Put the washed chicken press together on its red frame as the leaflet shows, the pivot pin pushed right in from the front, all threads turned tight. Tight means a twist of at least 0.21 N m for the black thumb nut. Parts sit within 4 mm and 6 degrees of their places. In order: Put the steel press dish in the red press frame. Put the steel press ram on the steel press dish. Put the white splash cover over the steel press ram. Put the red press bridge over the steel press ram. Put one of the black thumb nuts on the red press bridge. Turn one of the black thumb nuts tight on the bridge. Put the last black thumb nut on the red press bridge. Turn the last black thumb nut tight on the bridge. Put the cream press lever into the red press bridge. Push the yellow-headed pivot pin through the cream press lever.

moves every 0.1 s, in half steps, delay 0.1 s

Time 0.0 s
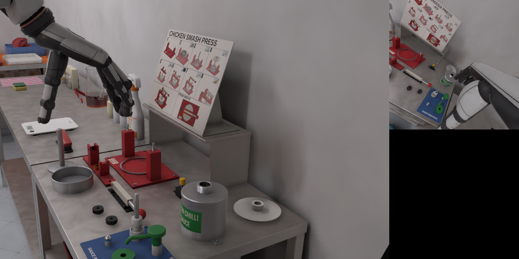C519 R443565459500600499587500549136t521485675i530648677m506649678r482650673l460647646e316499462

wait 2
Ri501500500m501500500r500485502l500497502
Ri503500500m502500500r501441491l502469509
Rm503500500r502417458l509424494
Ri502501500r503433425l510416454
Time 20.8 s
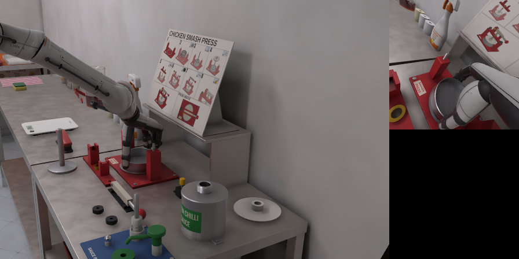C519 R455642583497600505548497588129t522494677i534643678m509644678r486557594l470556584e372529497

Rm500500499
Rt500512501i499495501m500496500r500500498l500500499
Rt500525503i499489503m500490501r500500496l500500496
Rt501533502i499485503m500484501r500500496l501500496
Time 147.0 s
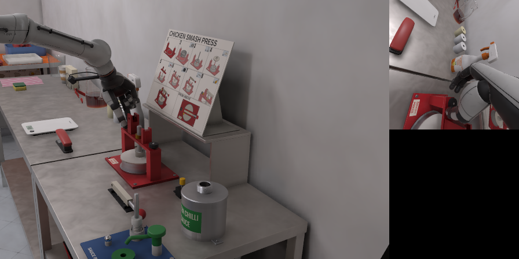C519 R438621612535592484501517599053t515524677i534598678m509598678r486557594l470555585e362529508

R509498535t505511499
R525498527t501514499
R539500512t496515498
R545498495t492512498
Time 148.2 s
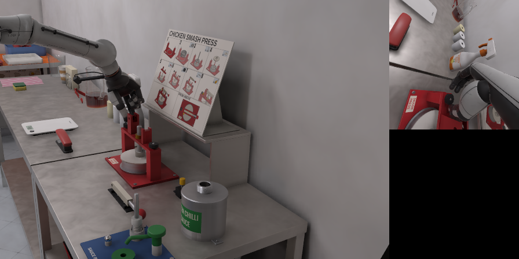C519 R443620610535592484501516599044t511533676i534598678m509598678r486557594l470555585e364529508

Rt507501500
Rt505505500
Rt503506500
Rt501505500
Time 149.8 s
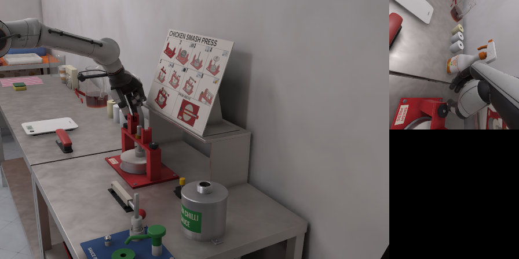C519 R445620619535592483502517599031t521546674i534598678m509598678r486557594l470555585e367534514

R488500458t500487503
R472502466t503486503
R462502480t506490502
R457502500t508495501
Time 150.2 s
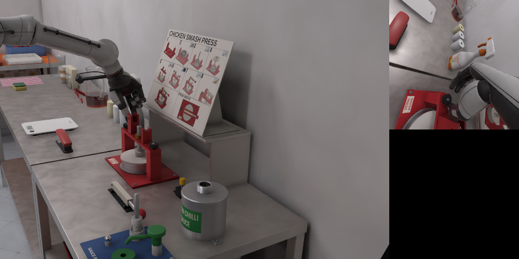C519 R444620611535592484501516599043t514534676i534598678m509598678r486557594l470555585e365530509

R464500517t508500501
R475498529t506504500
R485498534t503505500
R490498530t501508499
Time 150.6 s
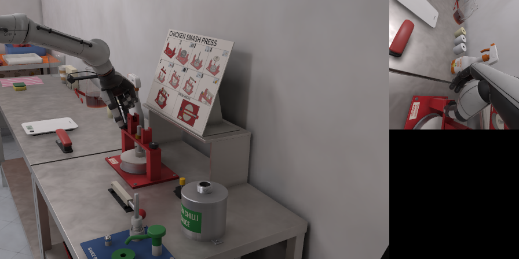C519 R437621614535592484501517599050t524527678i534598678m509598678r486557594l470555585e362530509

R489498511501502504500t499507499
R490496480504504509500t498504499
R503492458508508514500t497501500
R516492448514508518500
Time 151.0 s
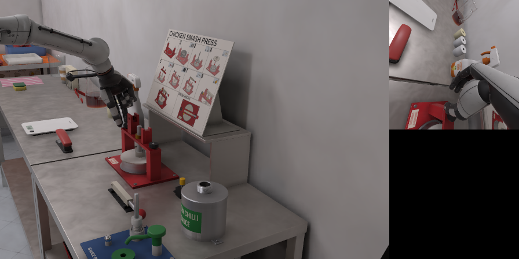C519 R434621617532593484502516599042t524535677i534598678m509598678r486557594l470555585e362530510

R527492455518506519500
R533492463519506516500
R529494476517504510500
R521496483516502507500
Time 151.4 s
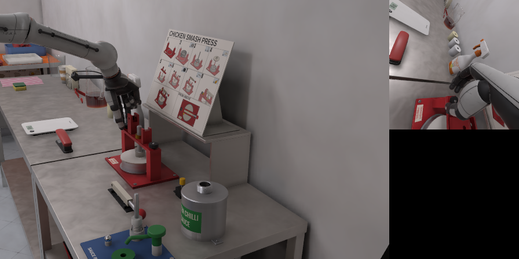C519 R439620609519598494506505600042t522535677i534598678m509598678r486557594l470555585e364528503

R511496489512502504500
R504498494
R501498497500500500500
hold
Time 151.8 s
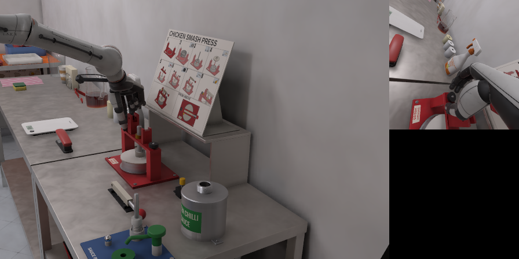C519 R442619607516599502507496600042t522535677i534598678m509598678r486557594l470555585e365527501

hold
R499498496t500506500i500494500m500494500
hold
Rt500506500i500494500m500494500
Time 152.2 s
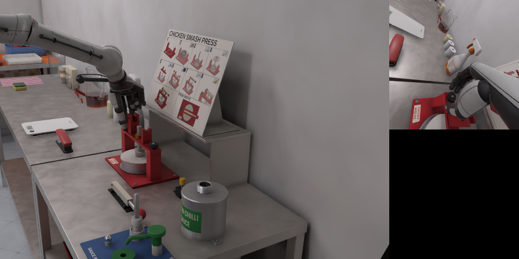C519 R442619607516599502507497600036t522538677i534595678m509595678r486557594l470555585e365527501

Rt500506500i500494500m500494500
Rt499505500i500494500m500494500
Rt499506499i500493499m500494499
Rt500507498i499496499m499496498r500500499
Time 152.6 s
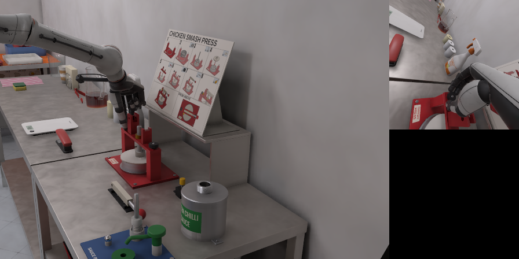C519 R442619607516599502507497600025t521543678i534588679m509589679r486557594l470555585e365527501

Rt501518494i498492497m499492496r500500496l500501497
Rt503529490i497487495m499487494l501500496
Rt503531489i498485495m499486494r500500496l501501496
R499498498500504500500r500500496l501501496
R499498498500510500500r500500496
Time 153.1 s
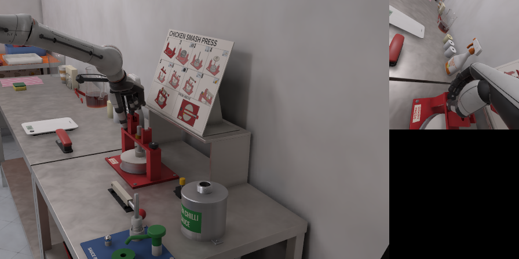C519 R442619607516599502507497600021t521545676i534587678m509588678r486557590l470556581e365527501

R499498498502518499500t504529490m500486494r500501496l500501497
R499498498501526497500i497486495r500501496l500501497
R500498500499532498500
R500498500500534500500r499501496l500501497
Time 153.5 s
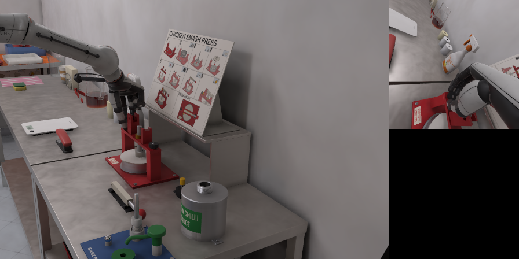C519 R442619607516599500520497598021t521545676i535587678m509588678r486558585l470558577e363526500

R499498498500534500500
R497498499499534498500
R499498498499536498500r500502498l500501498
R499498498499536498500
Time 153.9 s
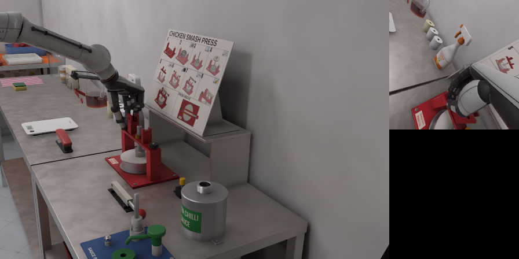C519 R442619607515599496544497590021t521545676i535587678m509587678r486559581l469559574e360525501

R499498498499534498500
R499498498499534498500
R499498498499534498500
R499498498497534499500
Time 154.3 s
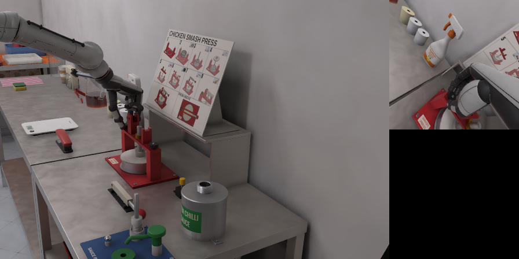C519 R442619607514599492566497575021t520545676i535587678m509588678r486560580l469560572e358526503

R501498497497532499500
R501498497499526498500t507529490r499501500
R500498496499520498500
R502498495498516501500t510530490
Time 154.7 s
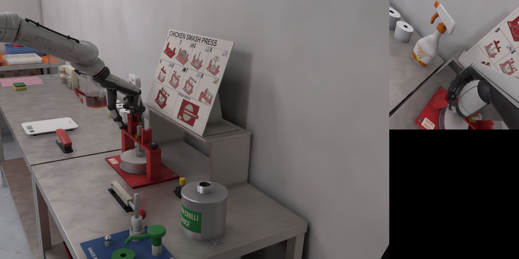C519 R441619608512599489581496558021t517545676i535586677m509588678r486560579l469560572e358527506

R502498495498512501500
hold
Rt512530490
hold
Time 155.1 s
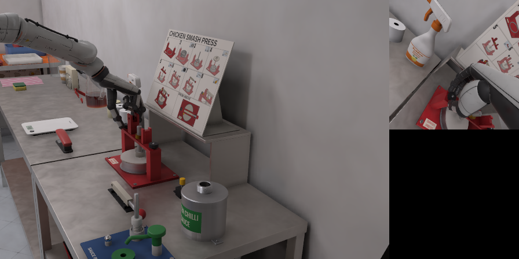C519 R442619608512599488585496552021t517545676i535586677m509589678r485561580l469560572e358528508

hold
Rt506516496i498493498m499492497
Rt499500500i500499500m500499500
Rt500499500i500501500m500501500
Rt500499500i500502500m500502500
Rt500499500i500502500m500502500
R499500496500500500500t500498500i500503500m500503500
Rt502493500i499508500m500506500r500499502l501498504
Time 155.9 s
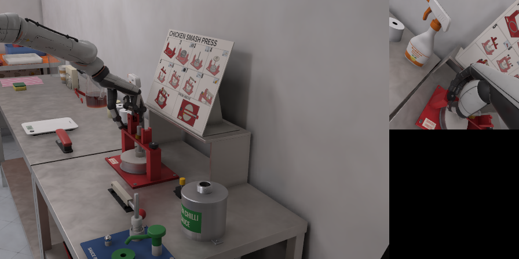C519 R442619607512599488586496551027t517542677i535588678m509591678r485561580l469560572e358528508

Rt503495500i499510501r500497509l500498504
R499498498t503497500m500503500r500499507l501497508
Ri499501500r500499504l500499505
Rt501500500r500500503l500500504
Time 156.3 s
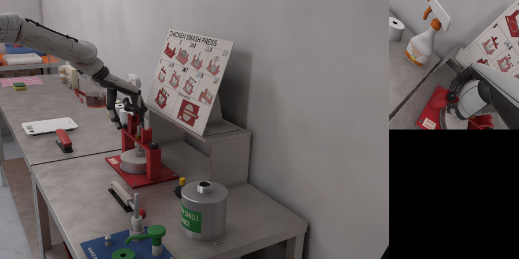C519 R442619607512599488586496551039t520537677i534598678m509597678r485559587l469556579e358528508

Rt501500500r500500503l501500502
Ri500499500r500500503l501500502
Rr500500503l501500502
Rl501500502
R499498498500496500500r500499502
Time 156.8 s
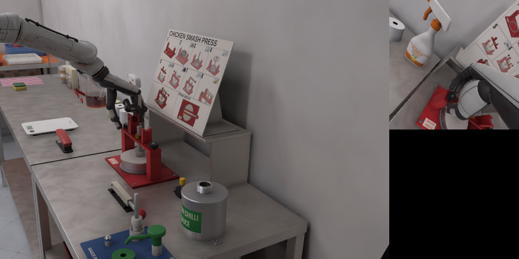C519 R442619607512599488586496552039t521537677i534596678m509597678r486558592l469556583e358528508

R499498498500490500500l501499501
R499496496500482500500r500499501
R500496496501474502500
R500496496503468501500
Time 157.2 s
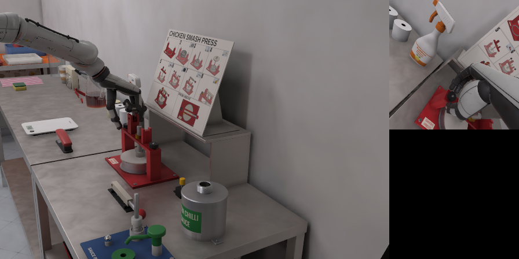C519 R442619607513599488580497560039t521537677i534596678m509597678r486557593l470555584e358527507

R499498496503466501500
R499496496503466501500
R499496496503466501500
R500498496502466499500
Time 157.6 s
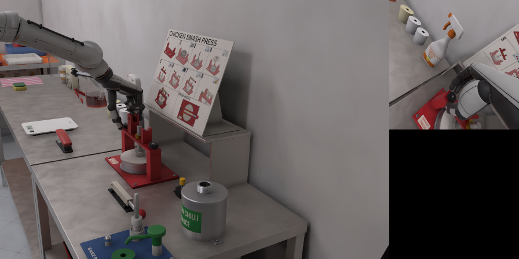C519 R442619607515599492562497579039t521537677i534596678m509597678r486557593l470555584e358526503

R500496496502466499500
R500496496501466502500
R500496496501466502500
R500498496503466501500
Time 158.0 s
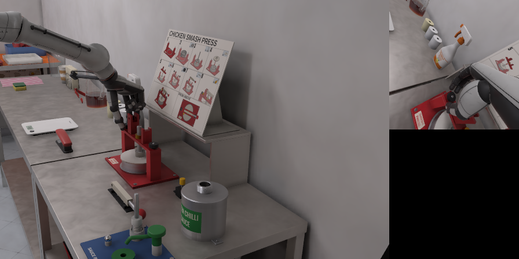C519 R442619607517599496540497592039t521537677i534596678m509597678r486557593l470555584e360525501

R500498496503466501500
R500496496501470504500
R499496496501474504500
R499498498503480501500
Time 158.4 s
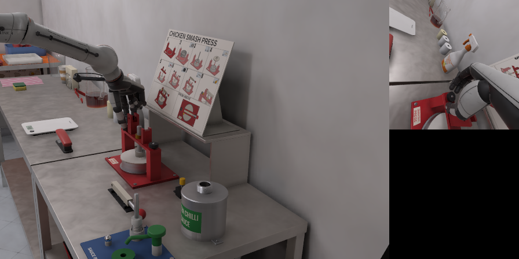C519 R442619607517599500516497599039t521537677i534596678m509597678r486557593l470555584e363526501

R499498498501486502500
R499498496501492502500
hold
hold
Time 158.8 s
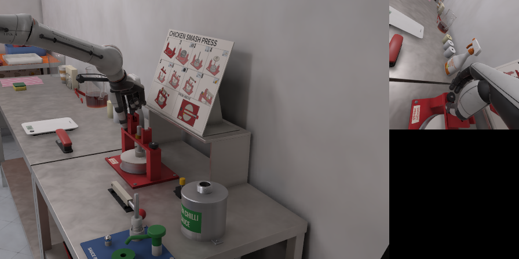C519 R442619607516599502507497600039t521537677i534596678m509597678r486557593l470555584e365527501

R499498498500500500500
Rt500506500i500495500m500494500
hold
Rt500505500i500495500m500494500
Rt500499500i500495500m500494500
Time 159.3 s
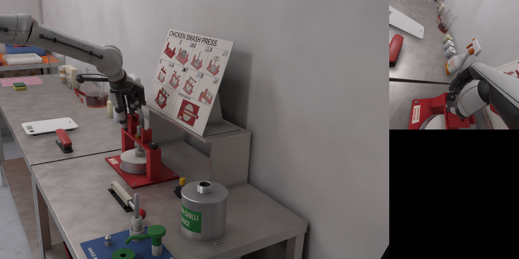C519 R442619607516599502507497600030t521541677i534592678m509591678r486557593l470555584e365527501

Rt500499500i500495500m500494500
Ri500495500m500494499
Ri500495500m500499499
Rt501508498i500498499m499496498
R500498496t502520495i499493497m499491496r500500497l500501497
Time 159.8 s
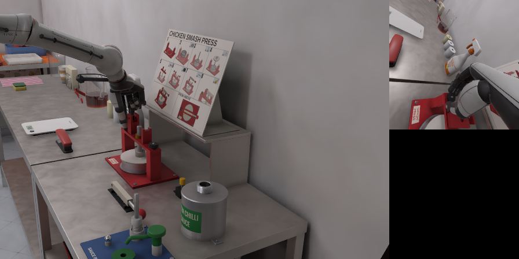C519 R442619607516599502507497600026t521539677i534586679m509587678r486557593l470555584e365527501

Rt503529491i498488495m499486494r500500496l501500496
R499498496500504500500t502523493i498490496m500488495r500500496l501501496
R499496498500510500500t502520494i498491497m500489496r500500496l501501496
R499496498500518500500r500501496
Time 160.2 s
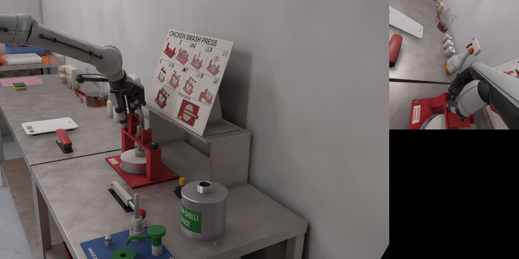C519 R442619607516599502509497600022t521543676i534586677m509586678r486557589l470556580e365527501

R499498498500526500500r500501496l500501497
R499498498499530498500r500501496l500501497
R499498498499534498500r500501496l500501497
R499498498500534500500t506524493i498491497m498486494r500501496l500501497
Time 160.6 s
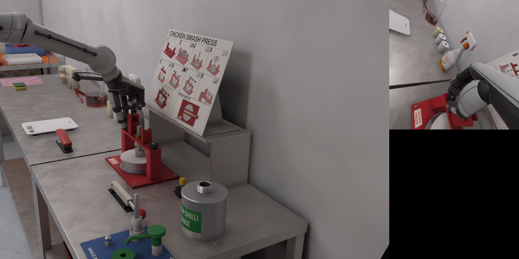C519 R442619607516599498529497596022t518542676i534584677m510586678r486558584l470558576e362526501

R499498498500536500500t506522494m498487495l500501497
R501498497499536498500t508524493m499486494r499502498l500501498
R501498497499534498500t508527492i498490497m499484493
R500498496499536498500t509530490i498489496m499483492r499502499
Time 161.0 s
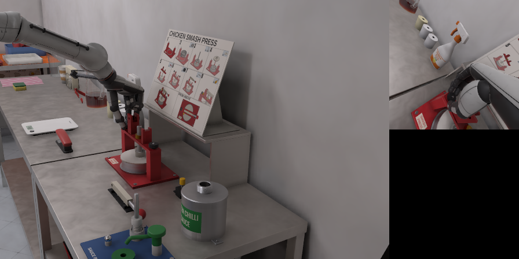C519 R442619608515599495552496585021t517543676i534584677m509587678r486560580l469559573e359525501

R501498497497536499500t510529490
R501498497498536501500m499482492r500501499
R502498495498536501500t510528491
R502498495499532498500
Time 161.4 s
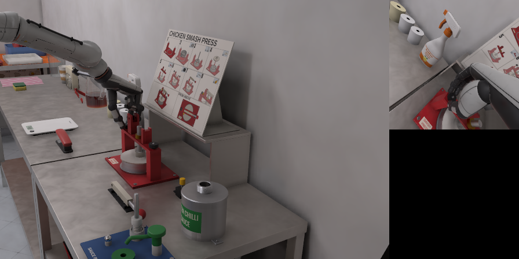C519 R442619608513599491572497569020t517544676i534582677m510588678r486561580l469559572e358526504

R502498495499528498500
R502498493497524499500t512528490i497492497m498480491
R502498493498518501500
R502498493498512501500
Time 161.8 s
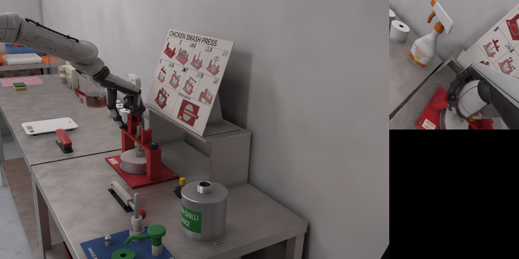C519 R442619608512599489583496555020t517544676i534582676m510588679r486561579l469559572e358527507

hold
hold
R501498491500504500500t510521494i498494498m498484494
Rt503507498i499498499m499494498
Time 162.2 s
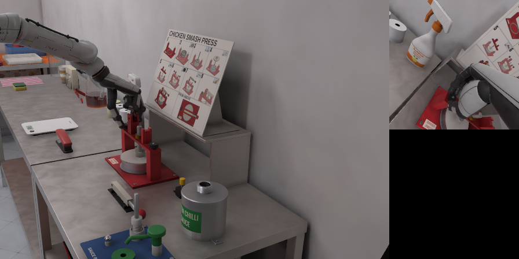C519 R442619608512599489585496553020t517544676i533582676m510588679r486561579l469559572e358528508

Rt500499500i500501500m500501500
Rt500499500i500501500
Rt500498500i500501500m500501500
Rt500498500i500501500m500502500
Rt501495500i500507500m500507499r500499502l500499502
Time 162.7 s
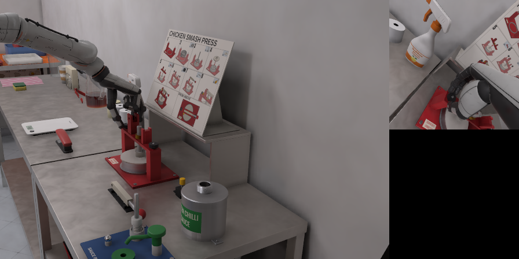C519 R442619608512599489585496552025t517541676i534585677m510591679r486561579l469559572e358528508

Rt502495500i500510500
Rt503497501i499511501m499504500r500497508l501497507
Ri499506501m499500500r500498506l501499504
Rt502500501i500501501l501498507
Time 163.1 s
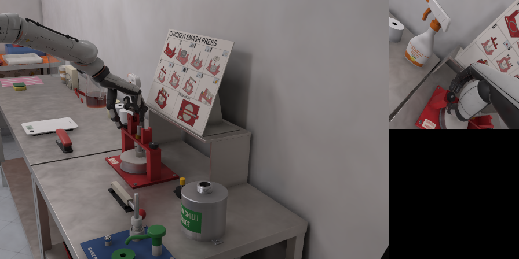C519 R442619607511599488586496551039t519536676i534595677m510597678r486559583l469558576e358528508

Rr500500503l501499506
hold
Rr500500503
Rr500500503
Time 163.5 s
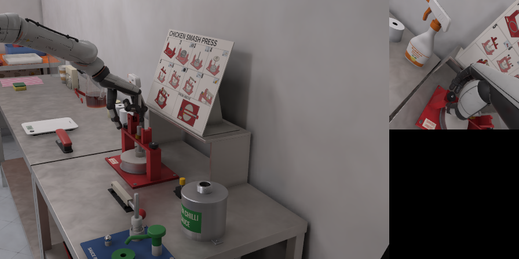C519 R442619607511599488586496552039t521536677i534596678m509596678r486558589l470556583e358528508

R499494498r500500503
R499476498
R499452496r500499502
R496426495l500500501
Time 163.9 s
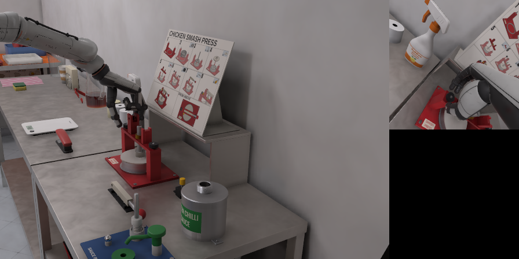C519 R442616608511599488586496552039t521536677i534596678m509596678r486558593l470556584e358527507

R493414492501500502500t500502500i500499500m500499500
R490416480503500503500t501506499i500497499m500497499r500500499l501500499
R491428461504500505500t500502500i500498500m500498500r500501500l501500500
R493452434505500507500m500499500
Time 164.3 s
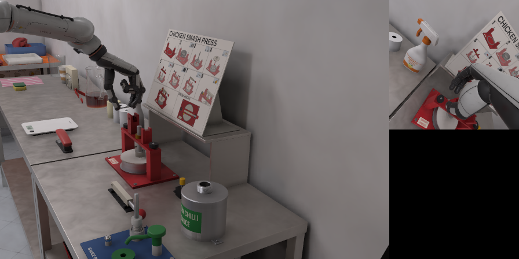C519 R440599605510599490586496551033t521540677i534594678m509595678r486557593l470556584e355525503

R498478413505500507500
R504502400505500507500
R507516398505500507500
R512528399505500507500
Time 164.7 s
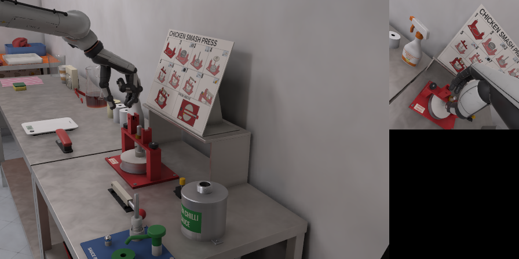C519 R440596586506600494586498552034t521539677i534594678m509594678r486557594l470556585e349520488

R514536400504502505500
R515542402
R515546406501500502500
R517550407501500504500
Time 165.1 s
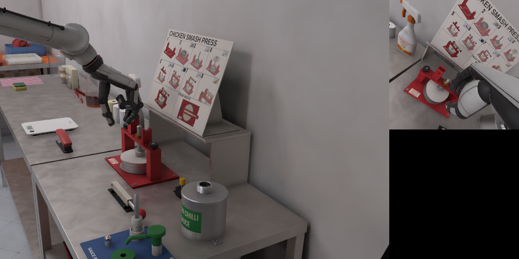C519 R443605565503600497586499551034t521539677i534594678m509594678r486558594l470556585e342518477

R517552412
R518556414501502502500
R518560415
R517558422500500500500
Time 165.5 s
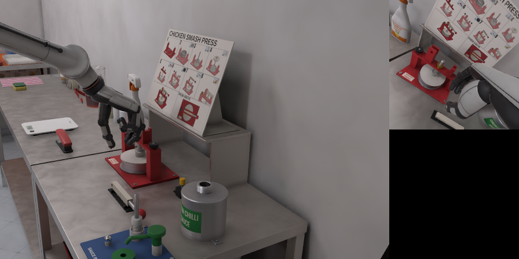C519 R446617546501600499586500551034t521539677i534594678m509594678r486558594l470556585e338517473

R515554428
R514548438
R514546443
R512544448
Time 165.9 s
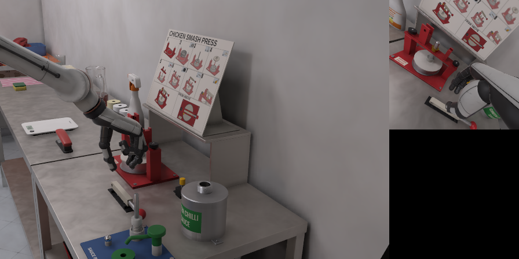C519 R450629532500600500586500552034t521539677i534594678m509594678r486558594l470556585e339517473

R510540455500502500500
R508532465
R506522476
R503512486
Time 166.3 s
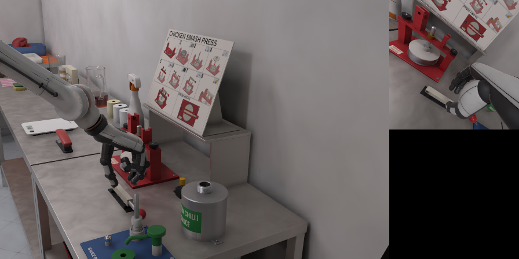C519 R452637523500600500586500551034t521539677i534594678m509594678r486558594l470556585e342518474

R502506493
hold
hold
hold
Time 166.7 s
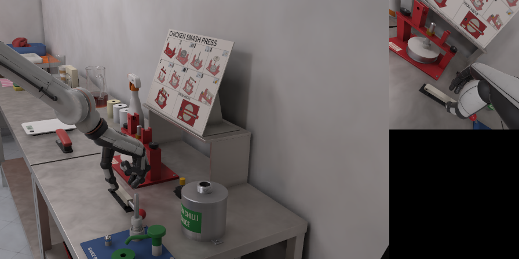C519 R452638522500600500586500551034t521539677i534594678m509594678r486558594l470556585e344518474

hold
hold
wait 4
R498512501
R496524500500498500500
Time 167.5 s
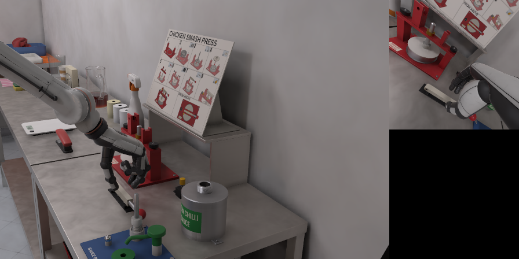C519 R452638522500600500586500551034t521539677i534594678m509594678r486558594l470556585e344518474

R495526498
R497522499
R499520498
R499516498
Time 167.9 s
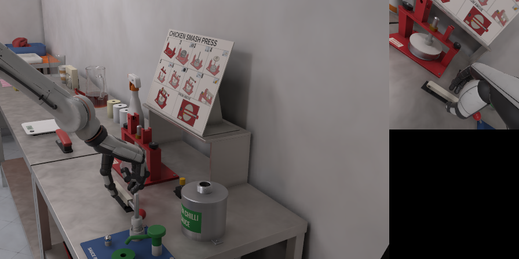C519 R452644522500600500586500552034t521539677i534594678m509594678r486558594l470556585e347518475

hold
hold
R500498500
Rt500504500i500496500m500497500
Rt500506500i500494500m500495500
